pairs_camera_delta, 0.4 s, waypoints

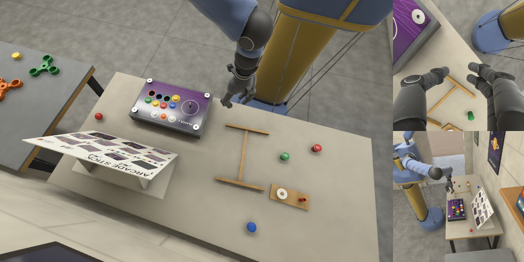R 173 -126 765, 8 35 93, 90 -44 9, 40, tips 0 -32 177, 15 31 178, -15 30 178. Base. Camera 765, -1 -40 -92

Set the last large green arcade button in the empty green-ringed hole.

position x=+105 y=+89 z=-39 rotation rx=-1.4 ry=-10.2 rz=-19.6 grip=+1 thumb thumb_x=+0 thumb_y=-1 thumb_z=+0 index index_x=+0 index_y=+0 index_z=+0 middle middle_x=+0 middle_y=+1 middle_z=+0 | base forward=+0 left=+0 turn_left=+0.0
